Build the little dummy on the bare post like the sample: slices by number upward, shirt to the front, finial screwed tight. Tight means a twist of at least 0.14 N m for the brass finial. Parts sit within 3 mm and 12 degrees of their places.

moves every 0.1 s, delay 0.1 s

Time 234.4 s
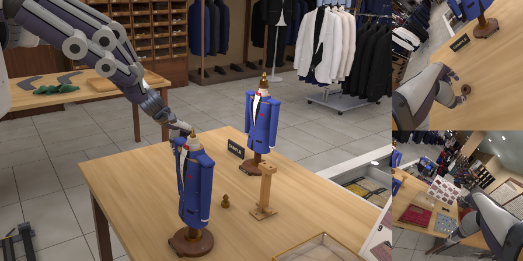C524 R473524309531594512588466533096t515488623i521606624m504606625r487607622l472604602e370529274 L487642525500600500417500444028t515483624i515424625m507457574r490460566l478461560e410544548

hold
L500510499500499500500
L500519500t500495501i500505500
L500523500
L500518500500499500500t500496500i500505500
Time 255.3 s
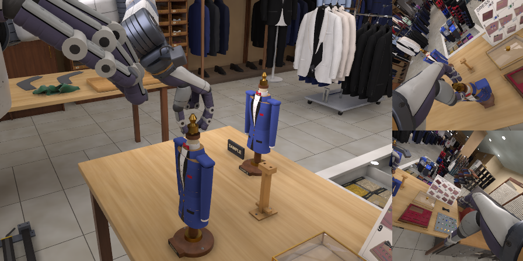C524 R473524309531594512588466533096t515488623i521606624m504606625r487607622l472604602e370530274 L498573419500600499429499429029t515475624i524431625m507431625r490460566l479461559e460513479

L500498500501483500500t500495500m500504500
L499499501500505500500t500495500i500505500m500504500
L499500502500517501500t500499500i500501500m499500500
L500500502500531501500t500496498i500501499m499502499r500500499l500500499
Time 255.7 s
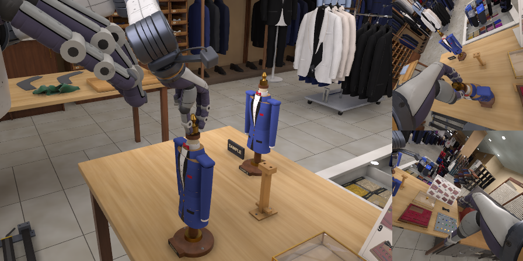C524 R473524308531594512588466533096t515488623i521606624m504606625r487607622l472604602e371530274 L498573419501600500444500417019t516470625i524437625m507435625r490460566l479461559e459508476

L500500500500543500500t500492498i499502499m500503499r500500497l500500497e494491534
L500500500500552500500t500491497i499503499m500504498
L499500501500555500500t500491497i499503499r500500497l501500497e489495548
L499500502500556500500t499491497i500503499m500504498r500500497
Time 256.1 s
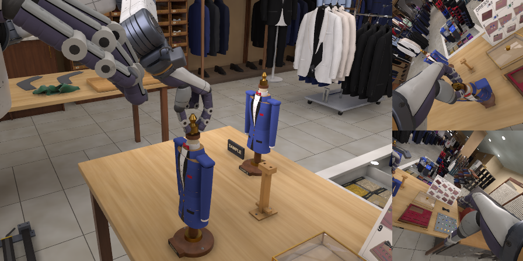C524 R473524308532594512588466533096t515488623i521606624m504606625r487607622l472604602e370530274 L498573418500600500408500460016t517468624i523438625m506436624r490460563l479461557e457506490

L500499502499555500500l501499498e485503550
L501499502499556500500t498491497i500504499m500505498r500500497l500500498
L501499502499555500500m500505499l500500498
L501499502499552499500r500499497l500500498e487505529
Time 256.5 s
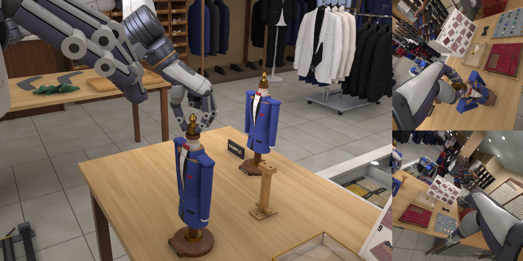C524 R473524309532594512588466533096t515488623i521606624m504606625r487607622l472604602e370530274 L497573419499600501405499531015t518468623i524439624m506436624r490460560l479460554e451509507

L502499501499547499500l500499498
L502499501499543499500
L502499501499541500500
L503499500499541500500t497490497i499502499r500499499l500499499e504538504
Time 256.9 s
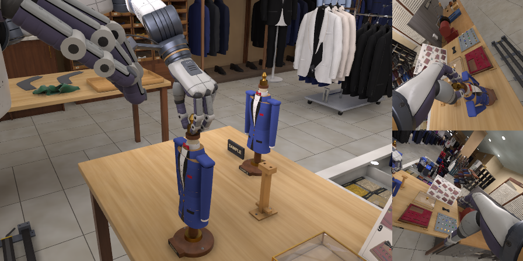C524 R473524308532594512588466533096t515488623i521606624m504606625r487607622l472604602e370530274 L497573419500600501440499580015t518468623i524439624m506436625r490459557l478459552e449512513

L503499500499543500500e509554495
L503500501499548500500
L503500501499552501500i500502500r500499499
L503499499500555500500
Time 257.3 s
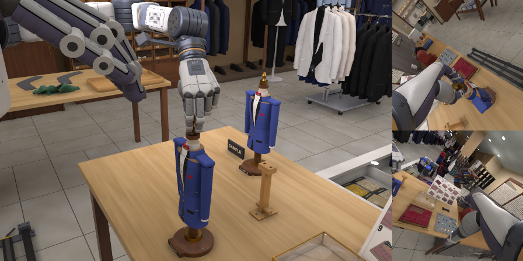C524 R473524309532594512588466533096t515488623i521606624m504606625r487607622l472604602e370530274 L497573420500600500495500600015t518468623i523438624m506436625r490459557l478458551e453529508

L503500498500556500500t496491497r499498499
L503500498500557500500e519500444
L502500498499549501500e516492448
L502499497500530501500
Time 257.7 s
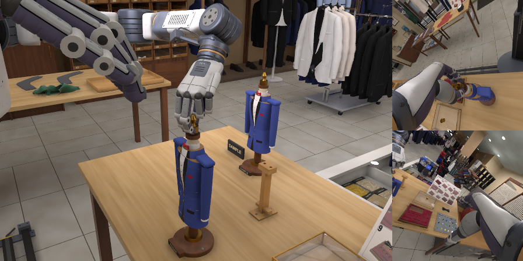C524 R473524309532594512588466533096t515488623i521606624m504606625r487607622l472604602e370530274 L497573420501600500562500578015t518467623i524438625m506436625r490457556l478458551e459530491

hold
hold
hold
L501500499t495491498i499503499
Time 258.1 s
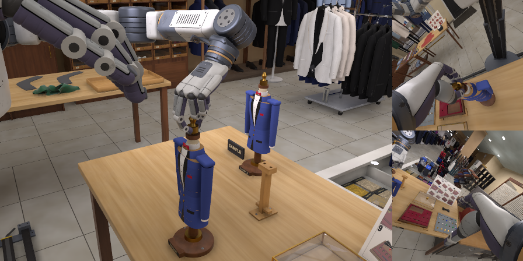C524 R473524309532594512588466533096t515488623i521606624m504606625r487607622l472604602e370530274 L498573420500600500575500566015t518467623i524438625m506436625r490457556l478458551e460529487

hold
hold
hold
Lt496492497
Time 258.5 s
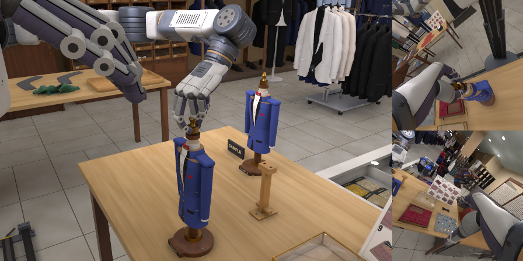C524 R473524309532594512588466533096t515488623i521606624m504606625r487607622l472604602e370530274 L497573420500600500575500566015t517467624i524439625m506436625r490457556l478458551e460529488

L501500497500497500500t498496499i500501500m500503499
L501500496500494500500t500501500i500499500m500501500
L501499497499487500500t500502500i500498500m500498500
L501500497499479500500t500504500i500496500m500495500
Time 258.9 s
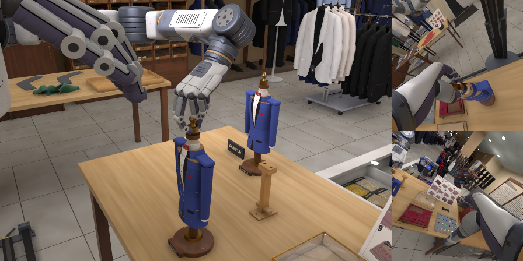C524 R473524309532594512588466533096t515488623i521606624m504606625r487607622l472604602e370530274 L498573420500600500571500570018t517469624i524437625m506436625r490457556l478458551e460530489

L501500499500465500500t499503500i500496500m500495500e491500534
L500500500500454500500i500497500m500498500
L499499501500446500500t500501500i500499500e482491548
L498499501499445500500t499502500i500499500r500502504l500501504
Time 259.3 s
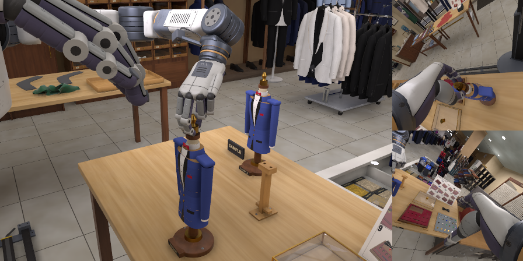C524 R474524308531594512588466533096t515488623i521606624m504606625r487607622l472604602e370530274 L498573419500600501531499595025t517473624i524433625m506431625r489457556l478458551e455529504

L499499500499448500500t499502500i500499500r500501503l500501503e483475534
L499500499498453500500t499502500i500498500r500502507l501502506e487469522
L500500499499456500500m500499500r500500504
L499500499499457500500t499501500r500500504l500500503
